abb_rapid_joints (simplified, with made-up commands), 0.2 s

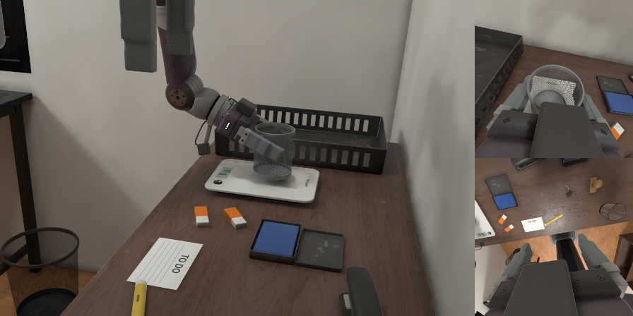R joints -36 39 -10 104 0 46 36, 409 63 347, 0 0 -100, 0 -100 0, 94. L joints 58 90 4 75 -64 -60 11, 474 532 93, 91 0 -42, 0 -100 0, 83. Torso joints 868. Camera 596 -408 428, -20 91 -36, 97 23 4
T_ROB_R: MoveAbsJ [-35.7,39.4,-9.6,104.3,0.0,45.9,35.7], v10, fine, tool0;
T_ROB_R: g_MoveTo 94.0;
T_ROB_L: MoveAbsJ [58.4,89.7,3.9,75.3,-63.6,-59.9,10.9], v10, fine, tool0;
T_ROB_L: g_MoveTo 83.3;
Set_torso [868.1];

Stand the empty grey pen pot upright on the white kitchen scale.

T_ROB_R: MoveAbsJ [-35.7,39.4,-9.6,104.4,0.0,45.9,35.7], v10, fine, tool0;
T_ROB_L: MoveAbsJ [58.3,91.7,3.8,73.4,-63.3,-59.6,10.7], v60, fine, tool0;
T_ROB_L: g_MoveTo 73.3;
